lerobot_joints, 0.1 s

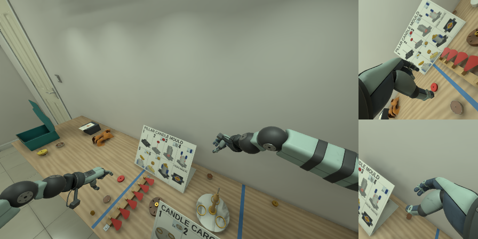R joints 118 45 74 104 53 12 -3, 587 -131 333, 15 51 -85, 96 -28 0, 39, tips 12 13 105, 20 65 105, 5 64 106, -8 34 56. L joints 137 99 42 110 42 -3 -108, 462 402 188, 24 -4 -97, -85 47 -22, 42, tips 13 -2 105, 13 -77 106, 5 -36 62, -8 -34 55. Torso joints 791. Base. Camera 144 10 748, 86 7 -51, 8 -100 0
{"right_j1.pos": 117.8, "right_j2.pos": 44.7, "right_j3.pos": 74.3, "right_j4.pos": 104.1, "right_j5.pos": 53.0, "right_j6.pos": 11.5, "right_j7.pos": -3.0, "right_grip.pos": 48, "right_thumb_x.pos": 12.5, "right_thumb_y.pos": 13.4, "right_thumb_z.pos": 104.8, "right_index_x.pos": 20.2, "right_index_y.pos": 64.9, "right_index_z.pos": 105.2, "right_middle_x.pos": 4.8, "right_middle_y.pos": 64.4, "right_middle_z.pos": 105.6, "right_ring_x.pos": -8.2, "right_ring_y.pos": 33.8, "right_ring_z.pos": 55.6, "left_j1.pos": 137.3, "left_j2.pos": 99.3, "left_j3.pos": 41.6, "left_j4.pos": 110.3, "left_j5.pos": 41.5, "left_j6.pos": -2.9, "left_j7.pos": -107.6, "left_grip.pos": 53, "left_thumb_x.pos": 12.7, "left_thumb_y.pos": -1.6, "left_thumb_z.pos": 104.8, "left_index_x.pos": 12.8, "left_index_y.pos": -76.8, "left_index_z.pos": 105.7, "left_middle_x.pos": 4.9, "left_middle_y.pos": -36.3, "left_middle_z.pos": 62.3, "left_ring_x.pos": -8.4, "left_ring_y.pos": -34.0, "left_ring_z.pos": 55.1, "t1.pos": 790.8, "forward.pos": 0.0, "left.pos": 0.0, "turn_left.pos": 0.0}

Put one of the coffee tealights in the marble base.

{"right_j1.pos": 117.9, "right_j2.pos": 43.4, "right_j3.pos": 74.3, "right_j4.pos": 102.7, "right_j5.pos": 53.3, "right_j6.pos": 11.4, "right_j7.pos": -2.5, "right_grip.pos": 48, "right_thumb_x.pos": 12.4, "right_thumb_y.pos": 13.4, "right_thumb_z.pos": 104.9, "right_index_x.pos": 19.8, "right_index_y.pos": 65.4, "right_index_z.pos": 105.5, "right_middle_x.pos": 4.3, "right_middle_y.pos": 64.5, "right_middle_z.pos": 105.5, "right_ring_x.pos": -8.2, "right_ring_y.pos": 33.8, "right_ring_z.pos": 55.7, "left_j1.pos": 132.5, "left_j2.pos": 93.2, "left_j3.pos": 35.4, "left_j4.pos": 102.2, "left_j5.pos": 35.9, "left_j6.pos": -10.1, "left_j7.pos": -126.3, "left_grip.pos": 52, "left_thumb_x.pos": 12.7, "left_thumb_y.pos": -1.6, "left_thumb_z.pos": 104.9, "left_index_x.pos": 12.8, "left_index_y.pos": -76.8, "left_index_z.pos": 105.8, "left_middle_x.pos": 4.9, "left_middle_y.pos": -36.3, "left_middle_z.pos": 62.2, "left_ring_x.pos": -8.4, "left_ring_y.pos": -34.4, "left_ring_z.pos": 55.2, "t1.pos": 790.8, "forward.pos": 0.0, "left.pos": 0.0, "turn_left.pos": 0.0}
